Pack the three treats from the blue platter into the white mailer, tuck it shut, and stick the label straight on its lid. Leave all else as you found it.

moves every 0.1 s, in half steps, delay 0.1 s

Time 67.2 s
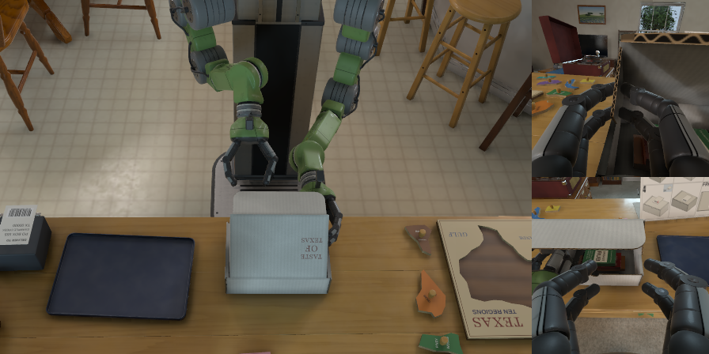C552 R497761456505557418400499493060t518462646i518538646m482538646r482462646e466768566 L541776426511497401401498489000t518506645i518492646m482490646r482504644e563789558

R522460489504466499500
R526466479497464497500 L500506500501500498500
R527472477495464495500
R525472477495464495500
R525470477493462498500
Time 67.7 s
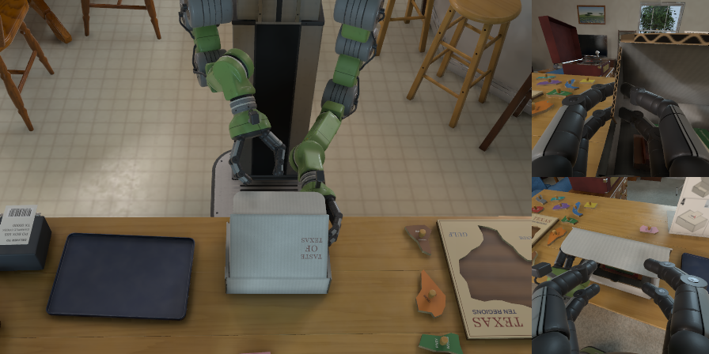C552 R504752452531558425407501463060t518462646i518538646m482538646r482462646e469764558 L541776426511497401401499489000t518506645i518492646m482490646r482504644e563790558

R525472477493462498500
R525472477493464496500
R525472477495464495500
R527470477493462496500
R527472475493462496500 Lm500509497
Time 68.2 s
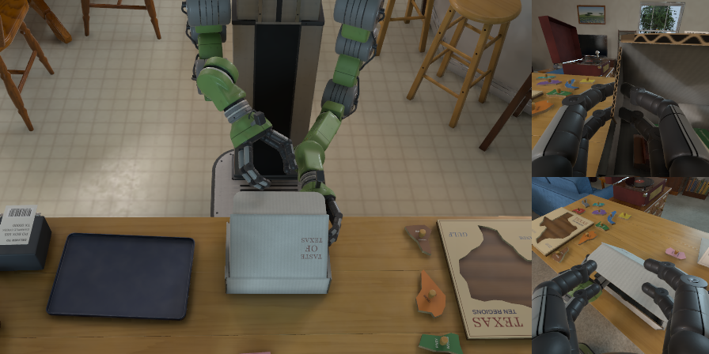C552 R512744446556553436425500434060t518462646i518538646m482538646r482462646e470761545 L541776426511497401401499489000t518506645i518492646m482490646r482504644e563790558

R521482474497464497500
R510496473502464500500
R497516472507466502500 Lm500509496
R490532467512468505500 Lt500497499
R492540465514470505500
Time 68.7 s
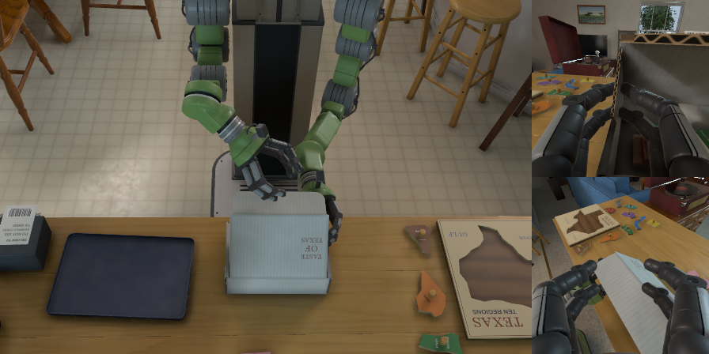C552 R516744439574554459450502413060t518462646i518538646m482538646r482462646e469754530 L541776426511497401401499489000t518506645i518492646m482490646r482504644e563790558

R498542466514472505500
R504540474510480506500 L500504500
R509536486501488504500
R508528498490494502500
R503520503480498501500
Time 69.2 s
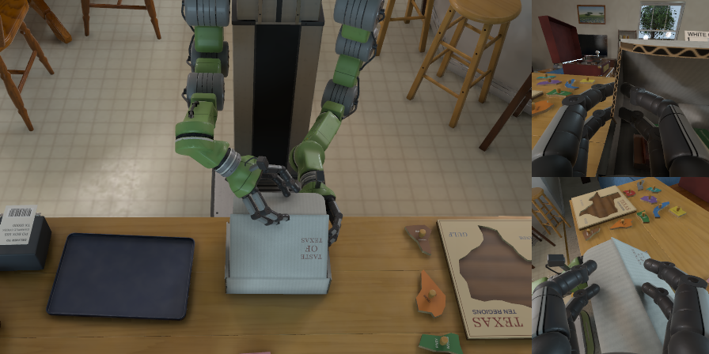C552 R516754432578559478467508406060t518462646i518538646m482538646r482462646e468748517 L541776425511497401401499489000t518506645i518492646m482490646r482504644e563790558

R499512506480500501500
R499508504485502499500
hold
R500502500498500500500r500500501
hold
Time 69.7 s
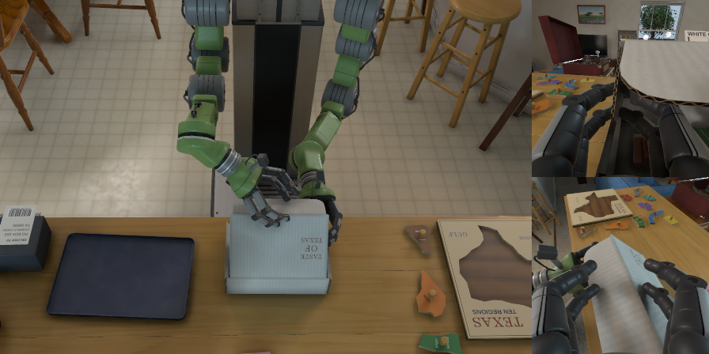C552 R517757433578556471468495405060t518462646i518538646m482538646r482462646e468754521 L541777426511497401401499489000t518506645i518492646m482490646r482504644e563790558

Rr500500501e499544480
R500500502
hold
Lt500498499m500508497r500485492
Lt500511504i500504499m500494503r500500501
Lt500540507i500470505m500472505r500538508
Lt500577494i500428497m500429496r500578498
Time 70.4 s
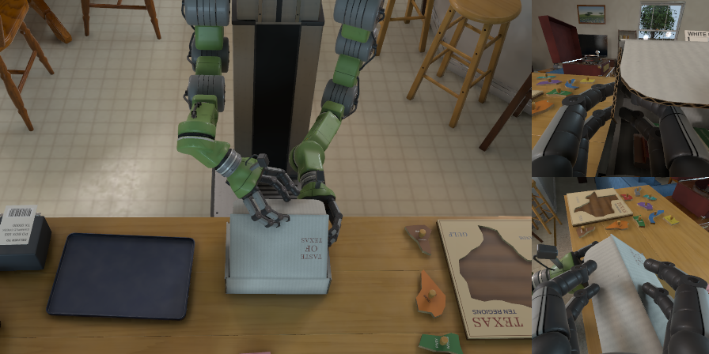C552 R517757433577556471468495405060t518462646i518538646m482538646r482462647e468754521 L541777426511498401401499489004t518511647i518491647m482488647r482505645e563790558

Rr500500499 Lt500577482i500417487m500424487r500583489
Lt500552479m500435477r500563480
Lt500525483i500467483m500465480r500532483
Lt500510492i500482488r500517488
Rr500501500 Lt500509493i500490492
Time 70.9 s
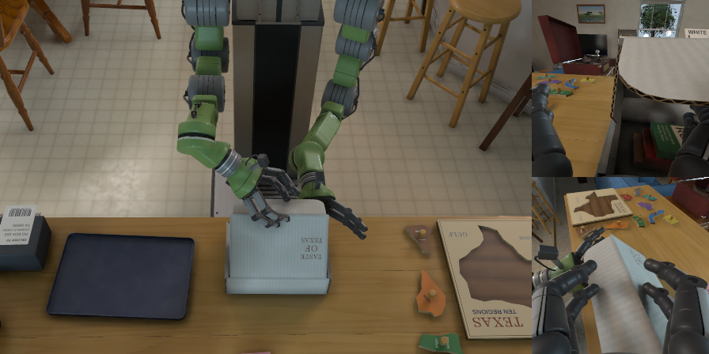C552 R517757433577556471468495405060t518462646i518538646m482538646r482461646e468754521 L541777425511498401401500489126t518592635i518405635m482402631r482596634e563790558

Lm500497498
Lt500502497r500502498
Lt500498501i500502501m500503502r500498501
L500500502502504500500t500495504i500506504m500506504r500495503
Rm500499500 L500500502504510499500
Rr500502500 L503500503508518498500t500496503i500506503m500505503r500494503
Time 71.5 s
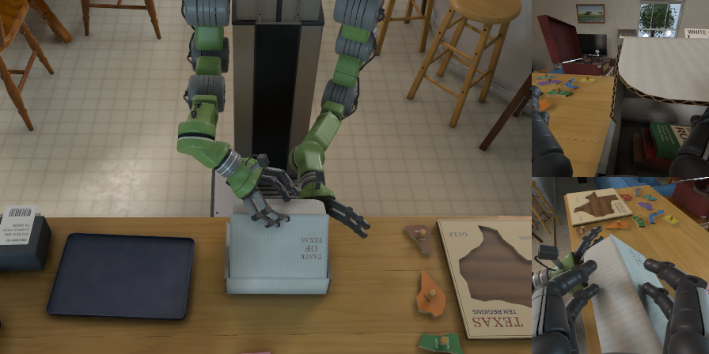C552 R517757433577556471468495405060t518462646i518538646m482538646r482461646e468754521 L541777425510498401401500490126t518599629i518401631m482402631r482600630e563790558

L505500503510526498500t500497502i500501501m500501501r500499501
L505500505509530496500t500494504i500505504m500506504r500494504
L503498505509528496500t500499501i500501501m500500499r500499501
L505496503508526498500t500498501i500506503m500504502r500494503
L507496502508524498500t500496503i500509505m500507504r500491505
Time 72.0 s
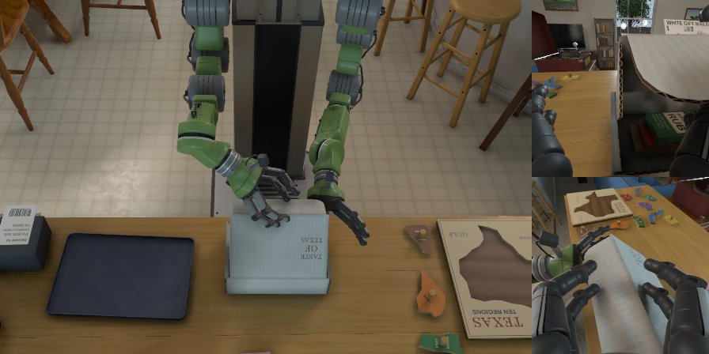C552 R517757433577556471468495405060t518462646i518538646m482538647r482462646e468754521 L541778426489507401401502511126t518592634i518407635m482408635r482593635e566782563

L505496503508522498500t500499500i500498498m500501500r500501499
L500498502508524498500t500501500i500496498m500498499
L500498502509528496500i500495496
L502498501511534495500m500497498
L502496501512538497500i500499499
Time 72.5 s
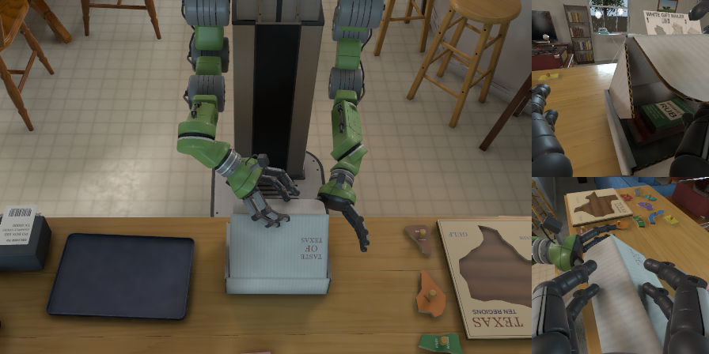C552 R517757433577556471468495405060t518462646i518538646m482538647r482462646e468754521 L542778426468515406405503533126t518593634i518408635m482408635r482592635e566780561

Rr500502500 L502496501514538497500
Rm500498501r500502501 L504498501514538497500
L504500501511536495500
L508504498509536496500
Rr500502500 L509508496509538494500
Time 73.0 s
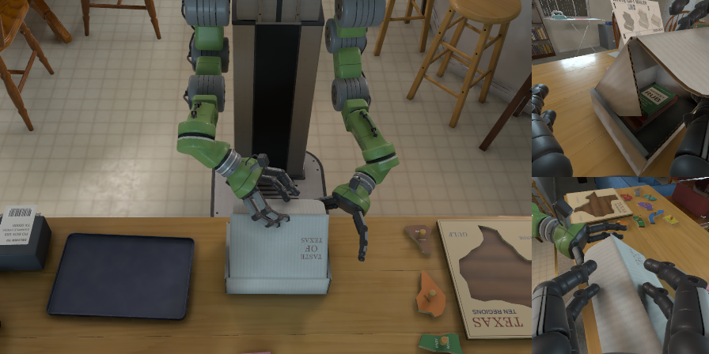C552 R516757433577556471468495405060t518462646i518538646m482538647r482462647e468754521 L542778427440525424421501562126t518593634i518407634m482407634r482593634e569779549

L513514493507538494500
Rm500498499 L512516491505538495500
L512516491505538495500
L512516491504538493500
L512516491502538493500
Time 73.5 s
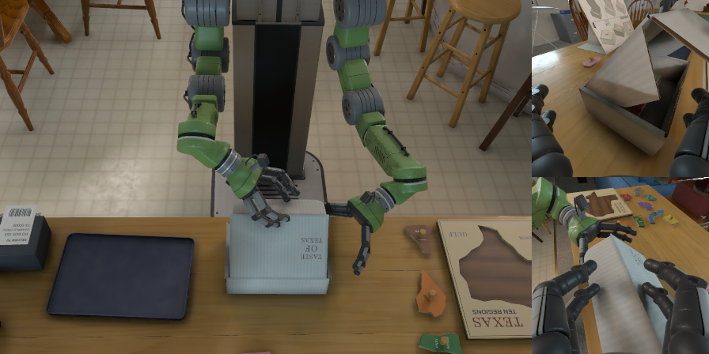C552 R517757433577556471468495405060t518462646i518538646m482538647r482462647e468754521 L544782425420532450447500585126t518593634i518407634m482407634r482593634e576773531

Rr500502499 L512516489502538493500
L504520491504536493500
L494524493504534491500
Rm500499499 L483532496504534489500
Rm500499500r500501500 L475534498502530489500
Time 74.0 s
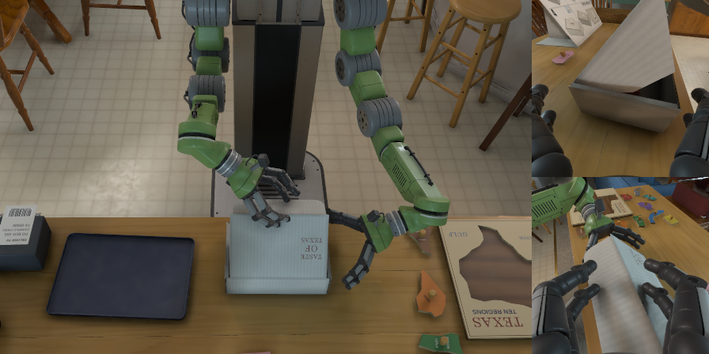C552 R517757432577556471468495405060t518462646i518538646m482538647r482463646e468754521 L546788423410538480478500598126t518593634i518407634m482407634r482593634e582762510

L477528499502522491500
L484516502501514494500
L492506502
hold
Rr500500501
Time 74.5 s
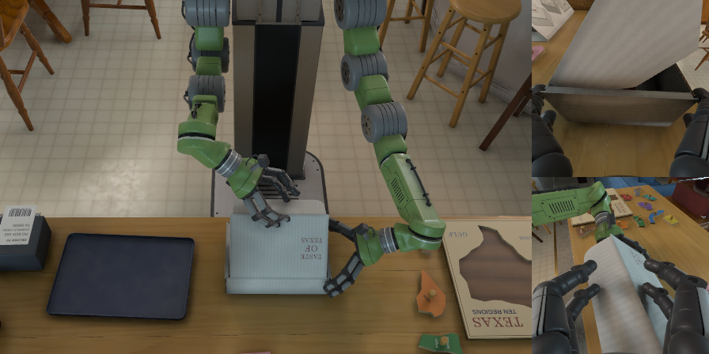C552 R517757432577556471468495405060t518462646i518538646m482538647r482463646e468754521 L541794423410543497497500600126t518593634i518406634m482407634r482593634e581755500

Rr500499500
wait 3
L499498502
hold
hold
R499500502496500499500 Lt500496502i500503501m500503502r500498501
R497504503489500498500 Lt500494504i500505503m500506504r500495503
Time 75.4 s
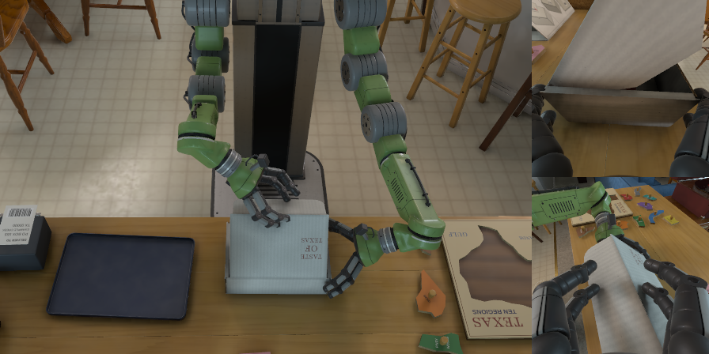C552 R517757432577556471468495405060t518462646i518538646m482538647r482462646e468754521 L541794423410543497496500600126t518593634i518407634m482407634r482593634e581755500

R494512501479500499500 Li500505504
R496520501473502500500m500501500 Lt500501499i500500501m500505504r500495504
R498528499473502500500 Lt500501500i500501501m500501501r500499501
R499536494475500500500 Lt500497501i500507503m500505502r500495502
R499540494482500500500r500501501 Lt500495503i500509505m500506503r500494503
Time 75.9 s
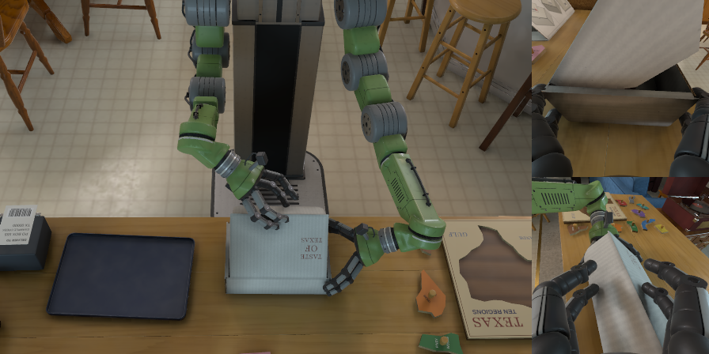C552 R516760432577550461467479408060t518462646i518538646m482538647r482461646e468761527 L541794423410543497496500600126t518591635i518408635m482412638r482588638e581755500

R499540496488500501500 Lt500494504i500509505m500507504r500493503
R500532498492500500500m500499500 Lm500507503
R500524498r500503500
Lt500496502r500497502
R500506500498500500500r500504500 Lt500495503i500507504m500508504r500496502
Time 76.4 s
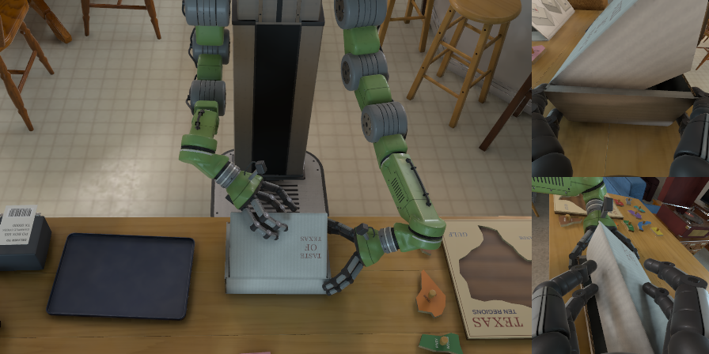C552 R516768431578546457468470410060t518462646i518538646m482539647r482460647e468767530 L541794423410543497496500600126t518589637i518411636m482414639r482584639e581755499

Rm500498500
R498502500r500504500
Rr500505500
hold
R499506502496500499500m500497500
R499514506494500499500
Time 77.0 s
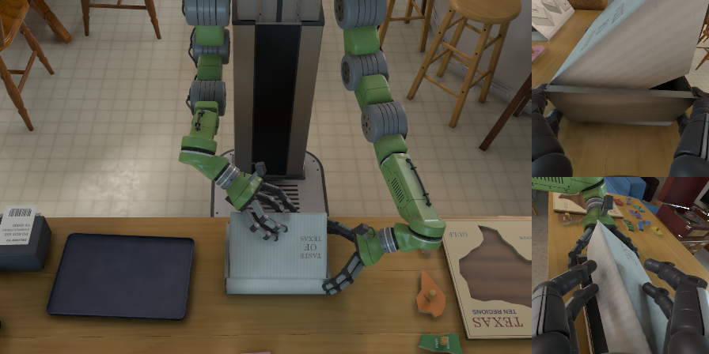C552 R516769431578545456468469411060t518463646i518538646m482539647r482461647e468767530 L541794423410543497496500600126t518588637i518411636m482414639r482584639e581755499

R500522510r500505499
R499528513504500501500
R499526513518500500500r500506499 Lt500496502i500508504m500509504r500495502
R498522511531500499500m500496500
R500518510537500499500
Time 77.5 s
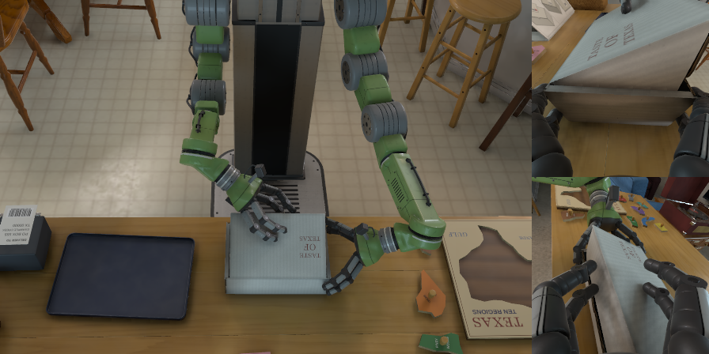C552 R516774433578547459468474409060t518462646i518538646m482539647r482461646e468769533 L541794423410543497496500600126t518588637i518411636m482414639r482583640e581755499

R503516512535500502500m500496500
R502516516527500502500
R502516516515500501500r500499500 Li500505503r500494503
R500520516m500494499r500496500
R499520515504500499500
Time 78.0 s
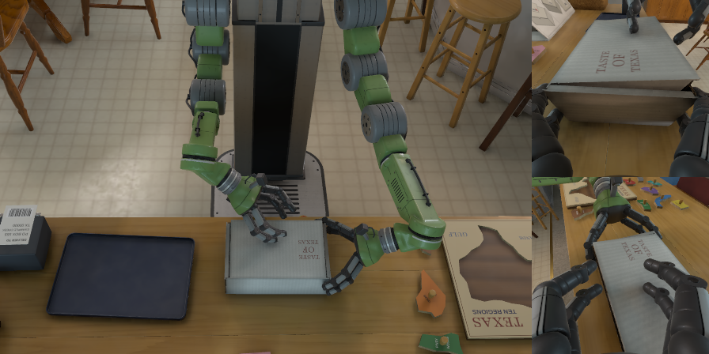C552 R516778436577556470468494406060t518462646i518538646m482540647r482466646e468765529 L541794423410543497496500600126t518588637i518412637m482415639r482584639e581755500

R498516511
R499512506
Rm500497500
R499502502500500500500
hold
Rm500498500
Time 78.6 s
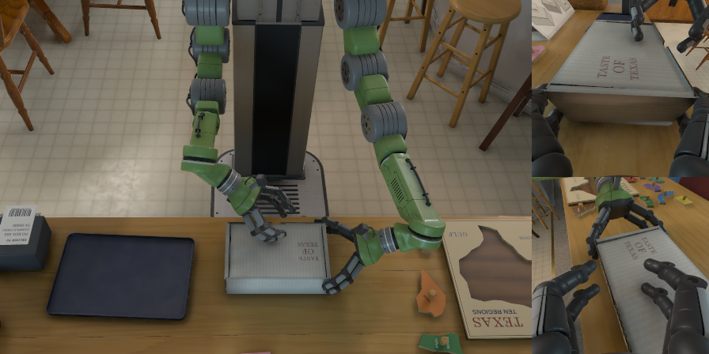C552 R516781438577556470468494406060t518462646i518538646m482537646r482463646e468766531 L541794423410543497496500600126t518588637i518412637m482415639r482584639e581755500

Rt500503500i500497500m500496500r500502500 Lt500498502i500504503m500507504r500495503
R495494503t500505500i500495500m500495500r500505500 Lt500499500i500501501m500502501r500498501
R489484505 Lt500500499i500500499m500499500r500501500
R477466508498500500500t500505500i500495500m500496500r500505500 L499500502t500501499i500499499m500499499r500501499
R462454511497500503500i500495500m500497500r500504500 L500498502t500502498i500498499m500498498r500502498
R438460515493502506500t500503500m500496500r500504500 L507494502t500503498i500497499m500497498r500503498
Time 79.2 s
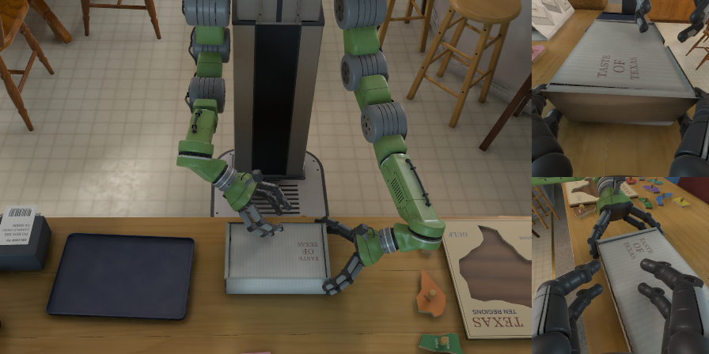C552 R514778439577556470468494406050t518467646i518534646m482532646r482467646e467765531 L541794423410543497496500600126t518589636i518410635m482414638r482586639e581755500

R419476515490504509500t500501500i500499500m500499500r500501500 L513490503
R403486517485506514500t500503500i500497500m500497500r500503500 L527482502t500502499m500496498r500505498
R396490519483504516500t500500501i500499500m500500501r500500501 L538476503t500502499m500496497r500505497
R394494519483504516500t500499500 L540470505501496498500i500499499m500496497r500505497
R396494519485506514500t500499500m500501500e479512515 L536464504501494494500m500497498
